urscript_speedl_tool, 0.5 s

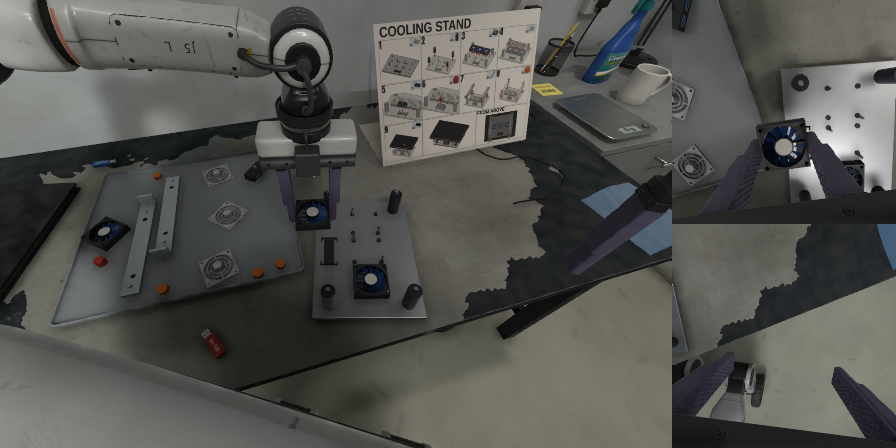R 366 301 162, 0 100 0, 97 0 -25, 128. L -41 375 324, -1 100 0, 100 1 8, 59. Base. Head 15 52. Camera 469, 0 78 62, 100 0 0

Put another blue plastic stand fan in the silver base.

speedl(in_tool([0.000, 0.000, 0.000, 0.00, 0.00, 0.00]), a=5) # right
rq_move(0) # right
speedl(in_tool([-0.071, 0.172, 0.016, -0.01, -0.01, 0.12]), a=5) # left
rq_move(158) # left
set_base([0.000, 0.000, 0.000])
set_head([0.00, 0.00])
